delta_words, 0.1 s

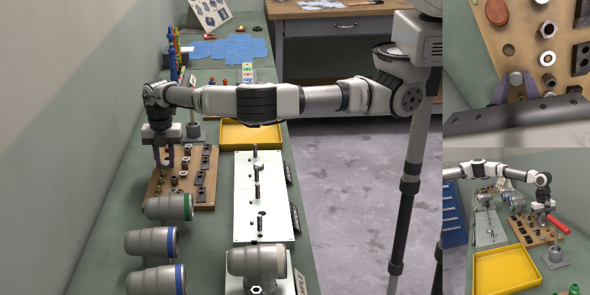R -200 714 1279, 0 100 1, 100 1 -4, 29. Base. Camera 746, -2 46 89, 100 5 0

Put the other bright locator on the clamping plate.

R up 6 close 29 B500500500
